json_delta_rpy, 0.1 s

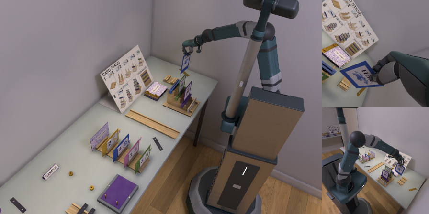R 363 519 318, 24 1 -97, 26 96 7, 0, tips 16 41 124, 22 53 125, 5 54 125. Base. Camera -1155 282 1279, 70 18 -69, 30 -95 7

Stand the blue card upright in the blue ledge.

{"base": {"forward": -4.1, "left": 0.0, "turn_left": 0.3}}
